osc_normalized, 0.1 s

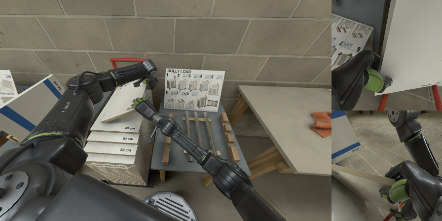R 454 336 205, 49 77 -40, -15 52 84, 18, tips 17 31 124, 21 64 125, 3 64 125, -12 63 121, -28 62 109. L 673 401 207, 48 77 -41, -15 53 83, 13, tips 13 -34 123, 23 -61 126, 3 -63 127, -13 -64 121, -28 -56 109. Base. Head 21 46. Camera 100 32 632, 65 24 -72, 35 -94 0

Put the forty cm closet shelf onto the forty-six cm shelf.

[-0.020, -0.080, 0.009, 0.000, 0.000, 0.000, -0.02, -0.003, -0.056, 0.000, 0.000, 0.055, 0.000, 0.000, 0.038, 0.003, 0.000, 0.051, 0.003, 0.000, 0.045, 0.000, 0.004, -0.010, -0.024, 0.009, 0.006, -0.001, 1.00, 0.000, 0.000, 0.000, 0.000, 0.000, 0.000, 0.000, 0.000, 0.000, 0.000, 0.000, 0.000, 0.000, 0.000, 0.000, 0.000, 0.000, 0.000, 0.000, 0.000]
